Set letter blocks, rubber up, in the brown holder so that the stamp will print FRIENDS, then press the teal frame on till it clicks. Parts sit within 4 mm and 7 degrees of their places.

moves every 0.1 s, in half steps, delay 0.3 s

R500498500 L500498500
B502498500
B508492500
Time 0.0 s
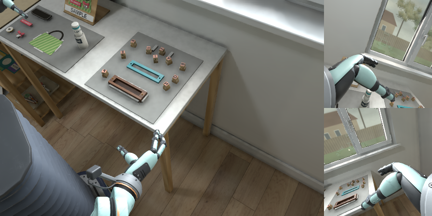C556 R475649324472542586594494533081t513490603i518589604m503590605e428629216 L378638450594530483476520405081t513510603i518411604m503411605e273607400

B516483500
B523475500
B530468500
B536463500
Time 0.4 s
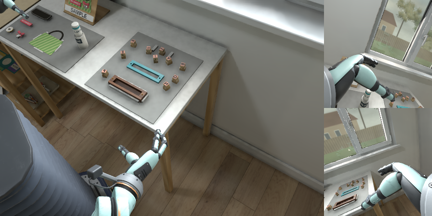C556 R477649324472542586594493533081t513490603i518589604m503590605e430629216 L380638450594530483476520405081t513510603i518411604m503411605e275607399

B540458499
B543455499
B545453500
B545453500
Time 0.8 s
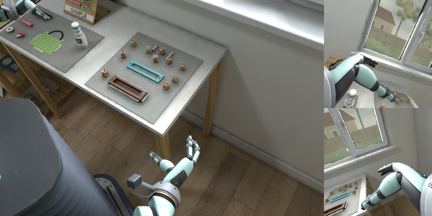C556 R498649319472542586594494533081t513490603i518589604m503590605e448629211 L401638445594531483476521405081t513510603i518411604m503411605e293608395

B543454500
B540457500
R498496499 B537461500
B531467500
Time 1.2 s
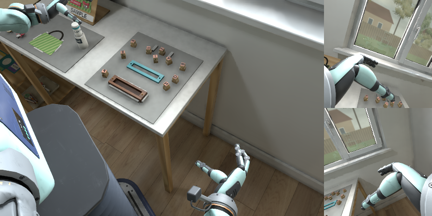C556 R526649312472542586594494533081t513490603i518589604m503590605e475630205 L429638438594531482476520405081t513510603i518411604m503411605e321607389

B525474500
B518482499
B510490500
hold
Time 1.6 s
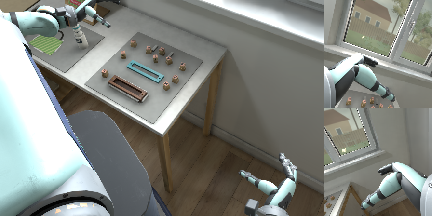C556 R549650307472542586594495533081t513490603i518589604m503590605e498629199 L452638433593531483476520405081t513510603i518411604m503411605e344607383

hold
hold
hold
hold
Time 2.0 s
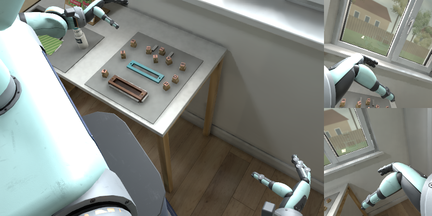C556 R553649306472542586594494533081t513490603i518589604m503590605e505629198 L456638432594531483476520405081t513510603i518411604m503411605e351607382

hold
hold
hold
hold
